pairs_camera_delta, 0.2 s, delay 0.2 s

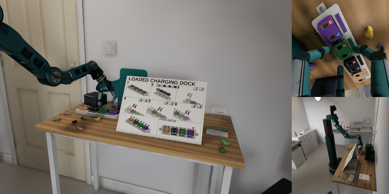R -255 49 1226, -3 96 27, -97 4 -22, 66, tips 0 -40 153, 38 22 153, -35 20 152. Base. Camera 446, 3 -96 -27

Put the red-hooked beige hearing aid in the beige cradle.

position x=+0 y=-12 z=-3 rotation rx=-0.1 ry=+0.0 rz=+0.0 grip=-2 thumb thumb_x=+0 thumb_y=+0 thumb_z=+0 index index_x=-2 index_y=-1 index_z=+0 middle middle_x=+0 middle_y=+0 middle_z=+0 | base forward=+0 left=+0 turn_left=+0.0
